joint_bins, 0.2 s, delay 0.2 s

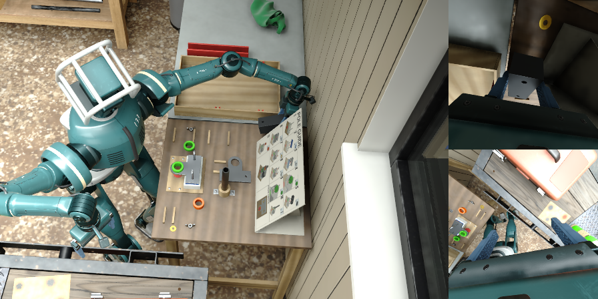R joints -5 127 33 102 -47 103 -150, 342 -337 411, 0 0 -100, 0 -100 0, 110. L joints 94 68 -115 44 -63 93 -170, 408 596 89, -16 -28 -95, 61 -78 13, 54. Torso joints 391. Base. Camera 980 -611 1871, -31 44 -84, 78 62 4

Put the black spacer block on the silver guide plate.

128 128 128 128 128 128 128 255 130 128 128 127 127 130 127 96 128 128 128 128
